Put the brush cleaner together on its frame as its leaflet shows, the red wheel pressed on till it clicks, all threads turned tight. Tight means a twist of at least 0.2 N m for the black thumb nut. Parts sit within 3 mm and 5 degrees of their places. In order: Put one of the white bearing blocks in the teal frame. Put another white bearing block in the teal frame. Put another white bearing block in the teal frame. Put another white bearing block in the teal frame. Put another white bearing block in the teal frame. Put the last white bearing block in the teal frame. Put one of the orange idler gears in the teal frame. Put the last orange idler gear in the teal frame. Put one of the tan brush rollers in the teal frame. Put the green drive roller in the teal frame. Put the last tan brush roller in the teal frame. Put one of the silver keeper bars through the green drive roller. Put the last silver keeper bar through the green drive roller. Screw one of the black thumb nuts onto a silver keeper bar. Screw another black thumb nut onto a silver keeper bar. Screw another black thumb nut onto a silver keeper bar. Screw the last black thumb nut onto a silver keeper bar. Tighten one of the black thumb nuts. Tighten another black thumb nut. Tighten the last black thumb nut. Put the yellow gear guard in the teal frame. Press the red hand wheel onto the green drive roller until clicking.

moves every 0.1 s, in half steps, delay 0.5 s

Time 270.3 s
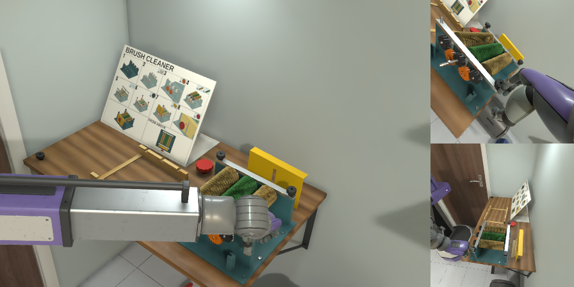C536 R533708427500600500540500592031t515522622i522567622m506570622r492531578l482532570e499655399

R538498484m500503501
Rm499498500
R501498496m499496499
Rm499496499
Rm499495499
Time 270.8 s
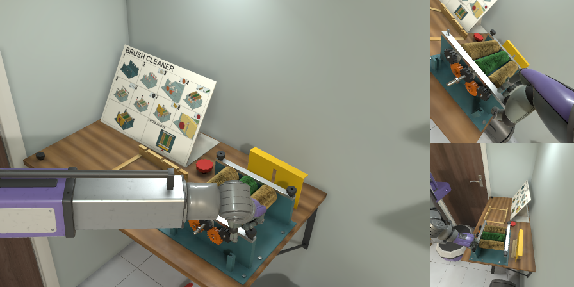C536 R531708436500600500539500592036t515523622i523572623m507575623r492531578l482532570e500656405

Ri499497500m500494499
Rm500493498
Ri499496499
Ri499495499m500493498
Rm500492498
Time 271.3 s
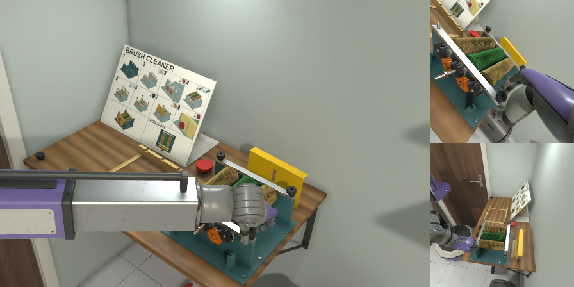C536 R535708434500600500539500592038t515523622i524574623m506577624r492531578l482532570e502656404

R511498489m500492498
R528498477i499495500m500491498
R530498467i498493499
R516500462i498490499m500499500
R496498465i498489499m500504501
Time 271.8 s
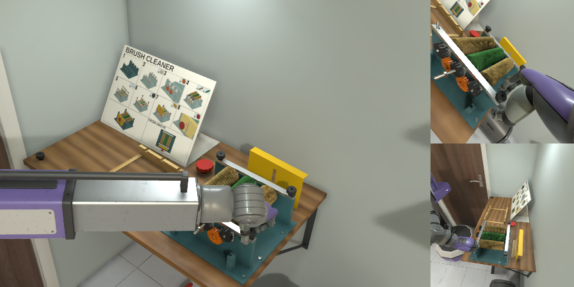C536 R535708434500600500539500592037t515522622i524574623m506575623r492531578l482532570e502656404

R480498472i499490499m500505501
R465498487i500499500m500504501
R455498503i501504501
R449498520i501505501
R450498530i501504500
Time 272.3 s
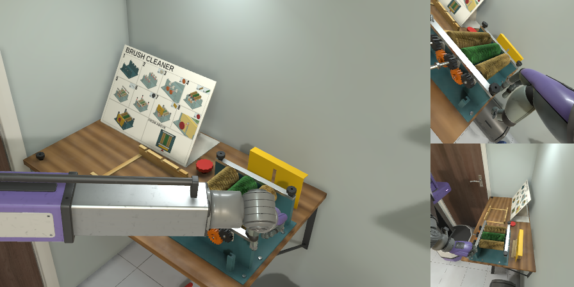C536 R540708428500600500540500592032t515522622i523572623m506567622r492531578l482532570e507656398

R463500540
R482500547m501508502
R504502541m501510503
R517502528m501512503
R531500508m500505501
